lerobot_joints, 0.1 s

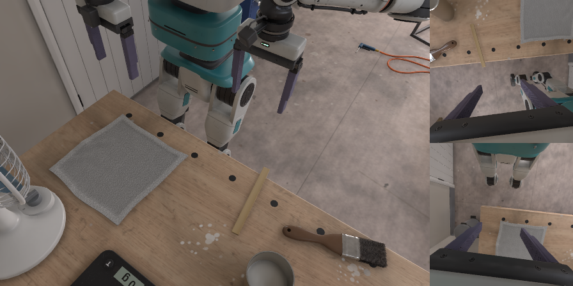R joints 103 13 -85 100 -76 95 -89, 373 8 173, 0 0 -100, 4 100 0, 109. L joints 35 101 -13 137 -67 98 -134, 260 354 176, 0 0 -100, 4 -100 0, 109. Torso joints 383. Camera 769 559 665, -53 -33 -78, -57 82 5
{"right_j1.pos": 103.1, "right_j2.pos": 12.6, "right_j3.pos": -85.0, "right_j4.pos": 100.4, "right_j5.pos": -76.0, "right_j6.pos": 95.3, "right_j7.pos": -88.6, "right_grip.pos": 85, "left_j1.pos": 35.0, "left_j2.pos": 101.2, "left_j3.pos": -13.1, "left_j4.pos": 136.8, "left_j5.pos": -67.3, "left_j6.pos": 98.1, "left_j7.pos": -133.7, "left_grip.pos": 85, "t1.pos": 382.8}

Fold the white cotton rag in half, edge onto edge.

{"right_j1.pos": 102.8, "right_j2.pos": 12.6, "right_j3.pos": -85.8, "right_j4.pos": 100.2, "right_j5.pos": -76.5, "right_j6.pos": 94.5, "right_j7.pos": -84.0, "right_grip.pos": 85, "left_j1.pos": 22.4, "left_j2.pos": 96.7, "left_j3.pos": -0.3, "left_j4.pos": 136.3, "left_j5.pos": -69.3, "left_j6.pos": 100.5, "left_j7.pos": -126.1, "left_grip.pos": 85, "t1.pos": 382.1}
